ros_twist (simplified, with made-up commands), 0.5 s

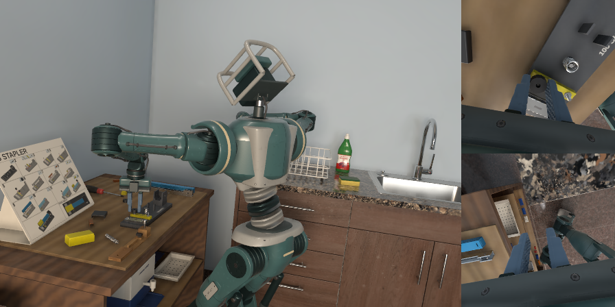R 356 -299 182, 0 0 -100, -86 -50 0, 25. L 353 283 56, 0 -1 -100, -69 -73 1, 24. Base. Camera -863 1128 577, 65 -73 -19, -73 -68 9

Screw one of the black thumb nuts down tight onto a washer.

right_twist: {linear: {x: 0.000, y: 0.000, z: 0.000}, angular: {x: 0.00, y: 0.00, z: 0.00}}
right_gripper: {position: 0.025}
left_twist: {linear: {x: 0.000, y: 0.000, z: 0.000}, angular: {x: 0.00, y: 0.00, z: 0.39}}
left_gripper: {position: 0.039}
cmd_vel: {linear: {x: 0.000, y: 0.000}, angular: {z: 0.000}}
